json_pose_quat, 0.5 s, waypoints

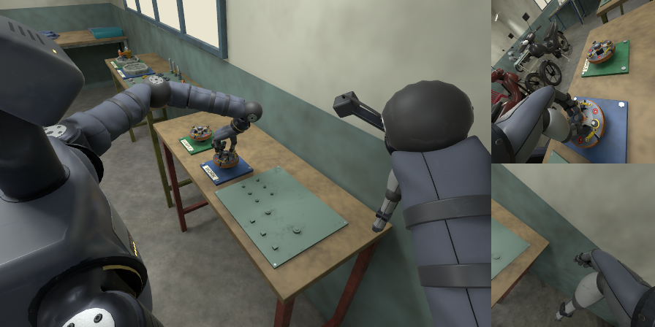R 506 -275 356, 0 0 -100, 100 0 0, 96, tips 15 -12 123, 21 106 124, 4 106 125, -13 107 122, -28 104 102. L 552 386 81, -2 2 -100, 64 -77 -3, 19, tips 15 -28 124, 24 -62 126, 6 -62 125, -10 -40 63, -21 -39 57. Base. Camera 130 -389 672, 45 67 -60, 83 -56 0
{"right": {"position": [0.506, -0.275, 0.356], "rotation": [0.001, -0.706, -0.708, 0.002], "gripper": 0.096, "thumb": [0.015, -0.012, 0.123], "index": [0.021, 0.106, 0.124], "middle": [0.004, 0.106, 0.125], "ring": [-0.013, 0.107, 0.122], "little": [-0.028, 0.104, 0.102]}, "left": {"position": [0.552, 0.386, 0.081], "rotation": [0.014, -0.940, -0.340, 0.005], "gripper": 0.019, "thumb": [0.015, -0.028, 0.124], "index": [0.024, -0.062, 0.126], "middle": [0.006, -0.062, 0.125], "ring": [-0.010, -0.040, 0.063], "little": [-0.021, -0.039, 0.057]}, "base": [0.000, 0.000, 0.000]}

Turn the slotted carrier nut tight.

{"left": {"rotation": [0.015, -0.987, 0.163, -0.002], "gripper": 0.004, "thumb": [0.017, -0.045, 0.119], "index": [0.022, -0.052, 0.123], "middle": [0.006, -0.055, 0.122], "ring": [-0.010, -0.040, 0.058], "little": [-0.020, -0.039, 0.053]}}
